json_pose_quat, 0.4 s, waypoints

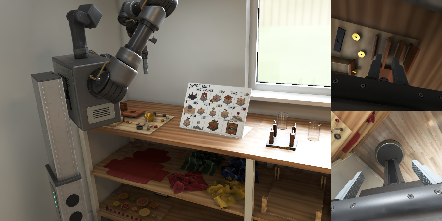R 317 -19 468, 0 0 -100, 0 -100 0, 110. L 436 732 133, 0 -1 -100, 87 50 0, 24. Base. Camera -328 -1337 755, 48 82 -33, 85 -52 -6
{"right": {"position": [0.317, -0.019, 0.468], "rotation": [0.000, -1.000, 0.000, 0.000], "gripper": 0.110}, "left": {"position": [0.436, 0.732, 0.133], "rotation": [0.000, 0.501, 0.866, -0.003], "gripper": 0.024}, "base": [0.000, 0.000, 0.000]}

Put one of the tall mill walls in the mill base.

{"left": {"position": [0.436, 0.738, 0.069], "rotation": [0.000, 0.508, 0.861, -0.003]}}
